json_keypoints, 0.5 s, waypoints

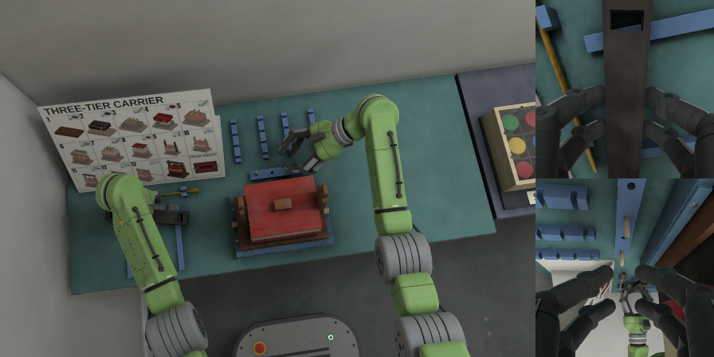R 617 -31 110, -7 74 -67, -99 -10 0, 19, tips 18 -18 146, 18 17 146, -18 17 146, -18 -17 147. L 544 343 24, 0 0 -100, -98 21 0, 32, tips 18 24 147, 18 -24 147, -18 -24 148, -18 25 147. Base. Camera 268 67 1235, 26 -3 -96, -14 -99 -1
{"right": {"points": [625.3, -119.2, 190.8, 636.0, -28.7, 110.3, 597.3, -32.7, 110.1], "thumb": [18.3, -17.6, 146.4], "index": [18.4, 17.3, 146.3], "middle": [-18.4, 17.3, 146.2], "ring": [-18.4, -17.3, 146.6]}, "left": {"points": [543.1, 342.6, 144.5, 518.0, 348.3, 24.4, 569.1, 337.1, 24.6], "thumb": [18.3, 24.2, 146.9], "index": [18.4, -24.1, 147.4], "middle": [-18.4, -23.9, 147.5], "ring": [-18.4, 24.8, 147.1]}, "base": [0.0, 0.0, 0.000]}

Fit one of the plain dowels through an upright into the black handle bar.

{"right": {"points": [624.9, -117.4, 183.8, 635.7, -26.9, 103.3, 596.7, -31.0, 103.1], "thumb": [18.3, -18.2, 147.2], "index": [18.4, 17.2, 146.4], "middle": [-18.4, 18.0, 146.3], "ring": [-18.4, -18.0, 146.3]}, "left": {"points": [543.0, 342.5, 144.2, 526.6, 346.2, 24.2, 560.0, 338.9, 24.3], "thumb": [18.5, -0.5, 136.2], "index": [18.4, 11.2, 130.5], "middle": [-18.4, 11.1, 130.6], "ring": [-18.4, -10.5, 130.5]}, "base": [0.0, 0.1, 0.000]}
